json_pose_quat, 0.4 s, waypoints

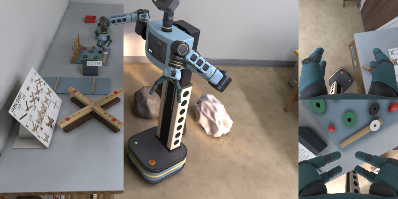R 191 -579 129, 1 1 -100, -91 -41 -1, 26, tips 19 -21 110, 19 21 109, -19 22 109, -19 -22 109. L 401 470 436, 42 24 -88, 73 -67 16, 112, tips 19 66 131, 19 -66 131, -19 -66 131, -19 66 131. Base. Camera 1076 1237 1196, -48 -63 -61, -83 56 7
{"right": {"position": [0.191, -0.579, 0.129], "rotation": [0.005, -0.841, 0.542, 0.000], "gripper": 0.026, "thumb": [0.019, -0.021, 0.110], "index": [0.019, 0.021, 0.109], "middle": [-0.019, 0.022, 0.109], "ring": [-0.019, -0.022, 0.109]}, "left": {"position": [0.401, 0.470, 0.436], "rotation": [0.022, -0.878, -0.408, -0.247], "gripper": 0.112, "thumb": [0.019, 0.066, 0.131], "index": [0.019, -0.066, 0.131], "middle": [-0.019, -0.066, 0.131], "ring": [-0.019, 0.066, 0.131]}, "base": [0.000, 0.000, 0.000]}

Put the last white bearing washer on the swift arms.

{"right": {"position": [0.138, -0.673, 0.100], "rotation": [0.001, -0.848, 0.531, 0.000], "thumb": [0.018, -0.021, 0.109]}, "left": {"rotation": [0.022, -0.878, -0.409, -0.247]}}
